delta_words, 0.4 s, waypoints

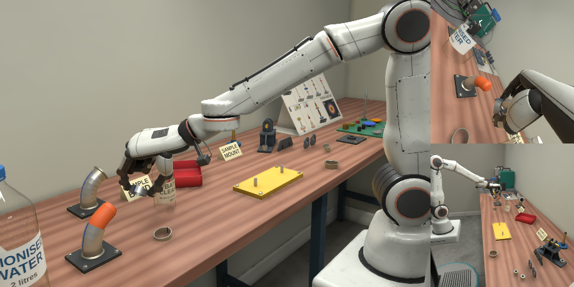R -205 388 909, -32 90 29, -94 -33 -3, 24, tips 21 35 176, 21 98 178, 9 64 89, -14 61 80, -31 59 72. Base. Camera 525, -1 29 96, 100 4 0

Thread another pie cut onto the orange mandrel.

R left 37 down 3 near 25 tipnear 11 cw 16 tipleft 6 close 16t501512497i502487497m500500500r500500500l501500500 B500500500
